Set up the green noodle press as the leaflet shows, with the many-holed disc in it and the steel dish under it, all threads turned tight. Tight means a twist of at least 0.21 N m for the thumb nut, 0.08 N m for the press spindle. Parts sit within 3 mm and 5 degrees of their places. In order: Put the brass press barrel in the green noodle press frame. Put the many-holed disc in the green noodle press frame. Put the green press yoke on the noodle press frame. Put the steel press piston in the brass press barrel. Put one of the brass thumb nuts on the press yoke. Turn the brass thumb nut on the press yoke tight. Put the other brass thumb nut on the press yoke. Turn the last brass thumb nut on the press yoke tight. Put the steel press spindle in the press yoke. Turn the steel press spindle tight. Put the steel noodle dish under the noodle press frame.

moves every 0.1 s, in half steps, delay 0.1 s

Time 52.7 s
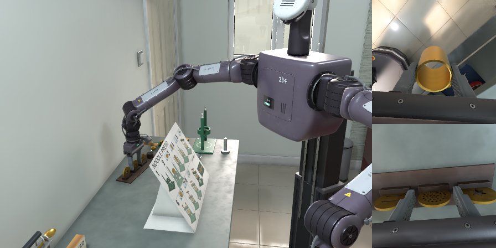C521 R432697624500600501461501408063e498589626 L565678383500600501414500448054e623578419

R503498502499500502460
R502498501499500502490
R502492501500500500490 L498492506500504500500
R503478502500500500490 L493484515500510500500
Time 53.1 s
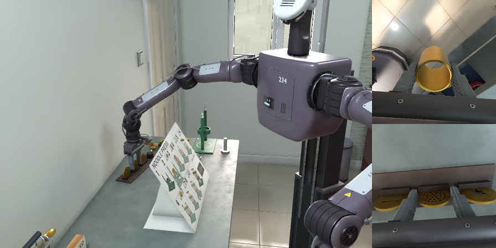C521 R432697624500600500461500408054e498589627 L565678383500600501414500449054e623578419

R503454502 L483470530500520500500
R503428502 L473456547500534500500
R508410495498494499500 L462442563500546500500
R511402486496484500500e514450526 L453430574499556502500
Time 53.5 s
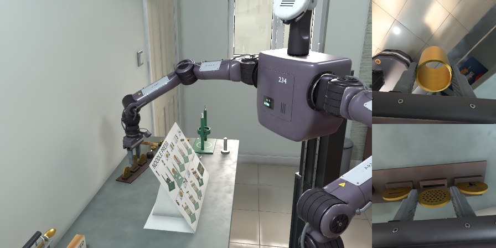C521 R432685624499600500462500408054e500581633 L560672391500600501406500467054e624576419

R518402464493466503500e520448532 L448424581500562500500
R532408439490444505500 L447424583500562500500e468470498
R540414423488428507500 L447424583500562500500e455456500
R541418417487424509500 L448424581500562500500e450440504
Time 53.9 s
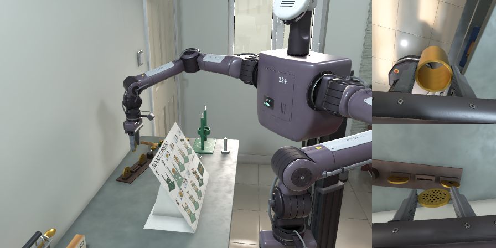C521 R437664614497600494494494400054e507571642 L548656408500600500401500513054e618570419

R540418414488424511500 L448424581500562500500e444430509
R539420416487424513500 L448424581500562500500e441434515
R541418417486424517500 L448424581502562501500e438430522
R541418417488426519500 L448426581502562501500e438428530
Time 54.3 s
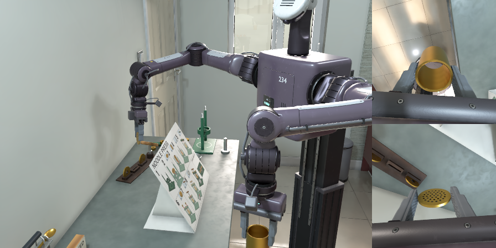C521 R445646595494598482551487415054e512567648 L536639426500600500418500558054e607555422

R542416415489426521500 L448424581500562500500e438424538
R540416414489426524500 L450424582500562500500e437418550
R541418417491426525500 L453428574500558500500e445430553
R541418417492428528500 L458438566500550500500e452450545
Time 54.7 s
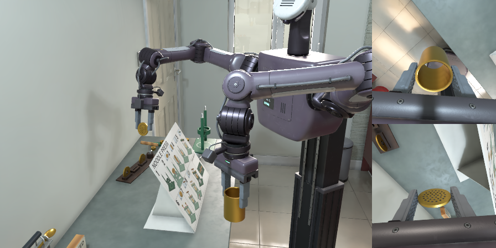C521 R454628576491595470590495457054e514564648 L524623444501600500454500589054e595538432

R540416414492430531500 L468452551502538501500e462464537
R540416414493430533500 L480468532502524501500e477468533
R545424415495430535500 L493482515502514501500e487476525
R549436415494432536500
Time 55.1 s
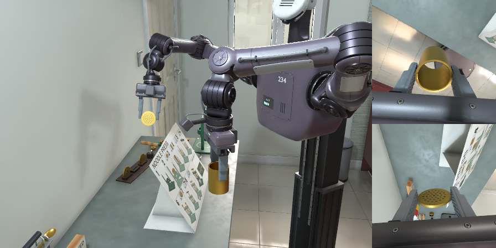C521 R462611558487591460598518510054e513559646 L518615454501600500478500598054e590531438

R554456418494434539500
R559478422496434540500
R565502425495434542500
R571524426495436544500
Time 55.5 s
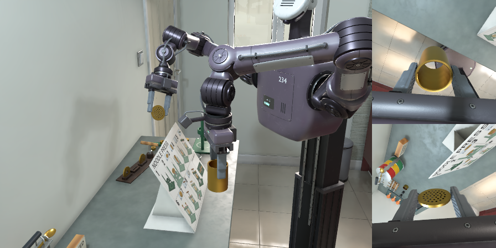C521 R474603540484585450571545554054e511557644 L518614454500600501480499598054e591531438

R577540428497438546500e486500484
R581546428496440547500e483496478 L503496502
R582550427497440550500
R582552427498442551500
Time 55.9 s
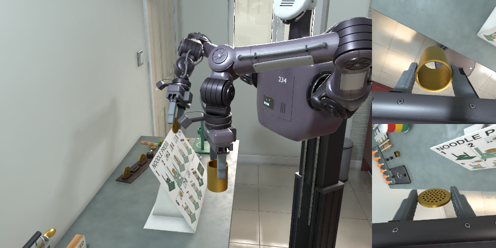C521 R490612524481578440519563575054e508557639 L518614454500600501479500598054e591531438

R582552427500444552500
R581552428501444555500e456494417
R581554428499446557500e455498400
R581552428498448558500e457506385
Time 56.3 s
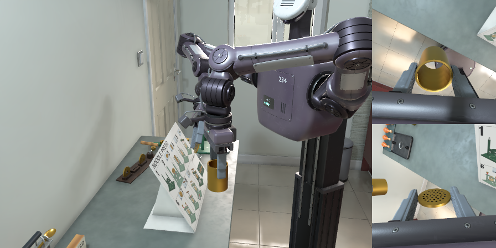C521 R508624507479570431460558571054e498555621 L518614454500600501479500598054e591531439

R581552428499450561500e463514368
R581552428501452562500e474520358
R576550432502456560500e489522358
R569546440502462556500e505516366
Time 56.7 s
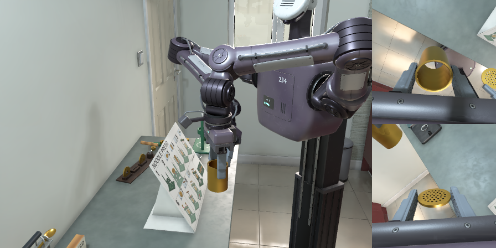C521 R526635491477560423417529547054e492558591 L518614454500600501479500598054e591531438

R556536453501470546500
R538524470500480531500
R519512486499490516500
hold
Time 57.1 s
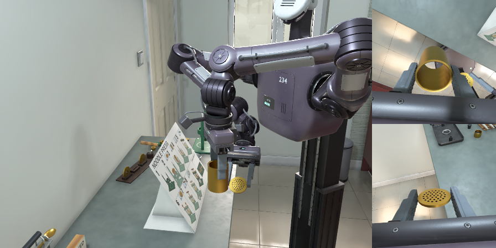C521 R536643481476554419404501529054e495560573 L518614453500600501479499598054e591531438

R502498504
R501498503500500500500
hold
B500499496
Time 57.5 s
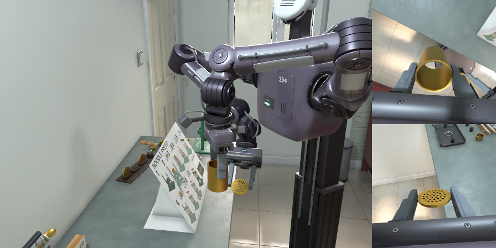C521 R536643481476553419404500528054e496560572 L518614454500600501479499598054e591531438

B498495486
R501496506 B496490471
B493485457
R499496513 B491481445
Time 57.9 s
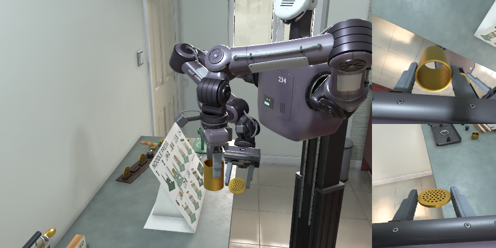C521 R532643487471554421406500534054e497559586 L512615461500600501485499599054e581531444

B490479437
B490477431
B489477430
B489478432
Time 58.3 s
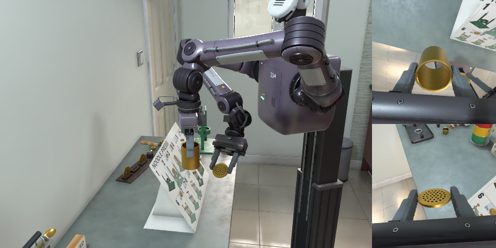C521 R521643515456553428415500552054e507560618 L496614494501600500505500600054e560531462

B490480438
B492482446
B494485457
B496490471
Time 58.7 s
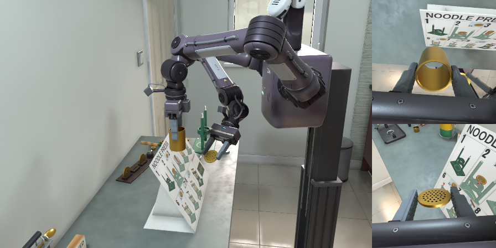C521 R517643541444553437425500567054e520560642 L488614524500600500523500597054e546531480

B498496486
B500498492
B501494484
B501489469
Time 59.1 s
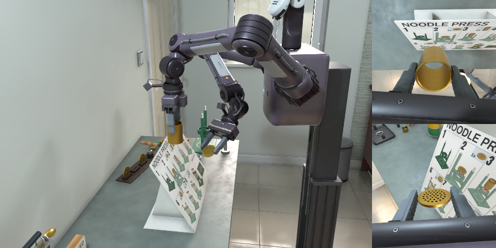C521 R515643547440553440429500570054e523560648 L486614531501600500528499596054e542531485

B501483454
B501479443
B501475435
B501474430
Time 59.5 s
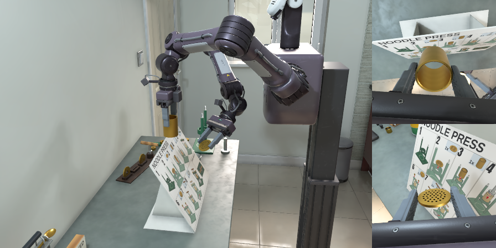C521 R512643569432553449440500580054e537559671 L480614558501600500542499591054e528531507

B501474430
B501476433
B501478438
B501482447
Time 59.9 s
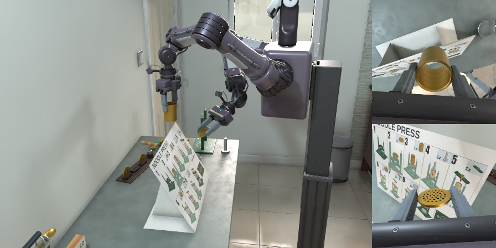C521 R513643601423553465458500591054e558560694 L480614597501600500560500580054e516531535

B501486459
B501490472
B501495487
B501497492
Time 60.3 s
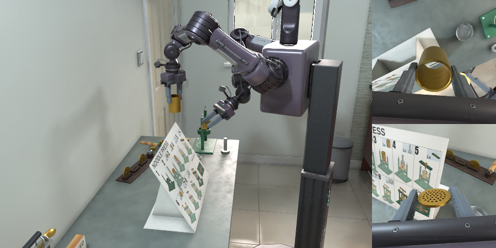C521 R517643618420553474469500595054e569560703 L484614618501600500569500572054e512531549

L499498492 B503495483
B507491468
L504496509498500501500 B509486453
B511481442
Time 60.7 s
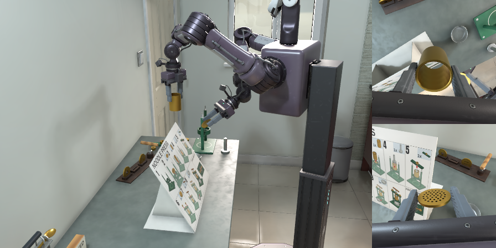C521 R517643626418554480476499597054e578560711 L484614628501600501574499568054e508531563

B513478434
B513478431
B512478430
B512479433
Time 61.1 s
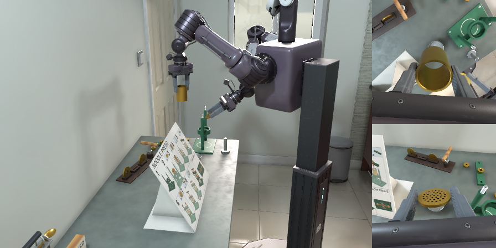C521 R526643659416553496496500600054e602560727 L493614667500600499586500551054e503531597

B511481439
B509485449
B507488460
B505492474
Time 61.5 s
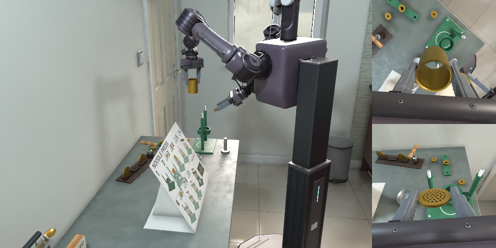C521 R537643681416553511513500599054e623560736 L507614696500600499594500535054e504531623

B503497489
hold
hold
hold
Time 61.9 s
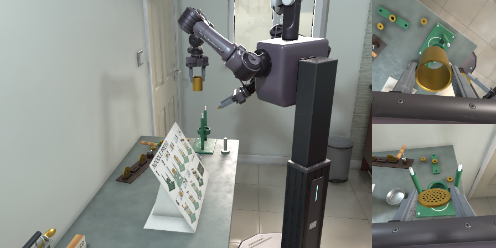C521 R540643685417553514517500599054e625560737 L510614701500600499595500532054e504531626

hold
hold
hold
L506496499
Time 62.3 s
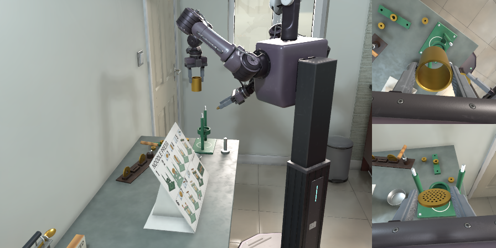C521 R539643685417553514517500599054e625560737 L509614700500600500595500532054e504531627

hold
hold
R496506499
R487516503
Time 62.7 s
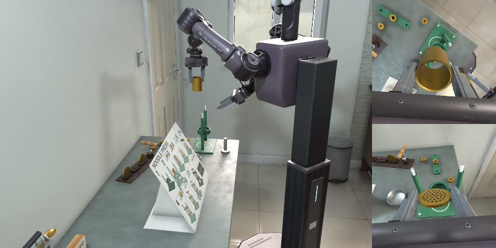C521 R539643685417553514517500599054e624560737 L510614700500600500595500532054e504531626

R474530507
R463544511
R456552513
R453554513
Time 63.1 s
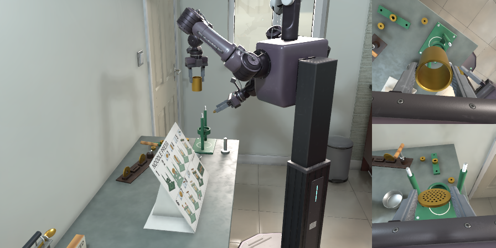C521 R532651687417553514517500599054e617564733 L510614700500600500595500532054e504531626

R451556512500502500500
R454554512
R461550509
R468542507
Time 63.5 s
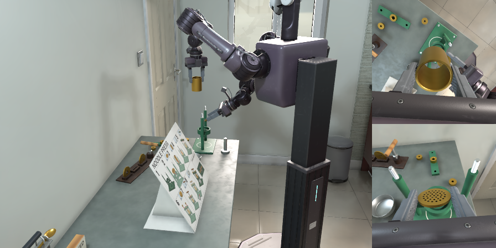C521 R520664690417554515518500598054e609572729 L509614700500600500595500532054e504531626

R479530506e491538495
R487520503e503534503
R496508502
hold
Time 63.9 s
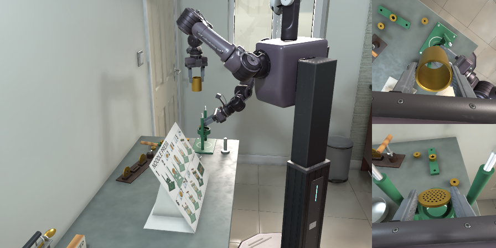C521 R515671691417554515518500598054e608578728 L510614700500600500595500532054e504531626

hold
hold
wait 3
R504498501
hold
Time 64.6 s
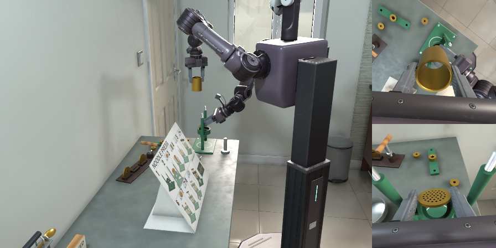C521 R515670692417554515518500598054e608578728 L509614700500600500595500532054e504531626

hold
hold
R504498498502500501500
R504500498
R504506498e500516500
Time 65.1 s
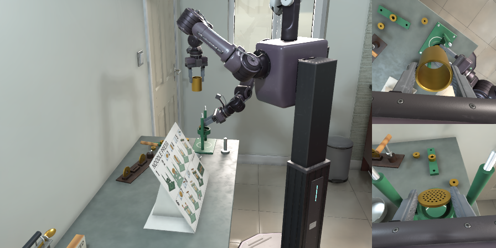C521 R516671692417553515518500598054e608578728 L510614700500600500595500532054e504531626

R504512498e507524504
R503516500e504526501 Le499498507
R503518500499500502510e503524500
hold
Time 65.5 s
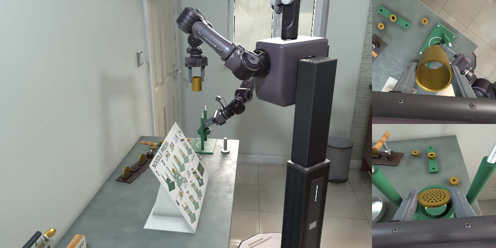C521 R516675691417553515518500598054e609583729 L510615700500600499595500532054e504531627

hold
R504498498
hold
hold
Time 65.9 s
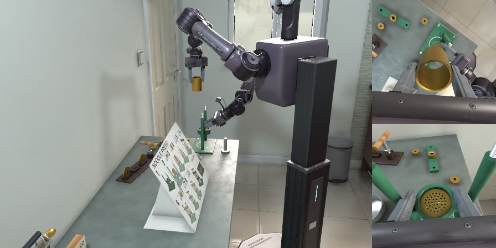C521 R516675692416553515518500598064e609584729 L510614700500600500595500532054e504530627

hold
hold
R507488498 L508506494
R513476497 L513516487
R527460496 L521532481
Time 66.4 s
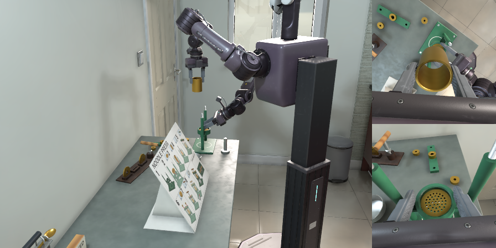C521 R517672691416553515518500598064e610582730 L510617699500600499595500532054e503531626

R540444492 L527548473
R553434489 L531556469
R563432490 L531552469500502500500
R577438488 L523538478
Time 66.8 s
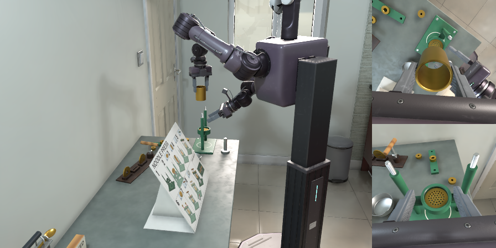C521 R528659689416553515518500598064e618573735 L516629693500600500595500532054e498537624

R584450486 L516522487
R583472488 L509508492
R576492490
R555500493
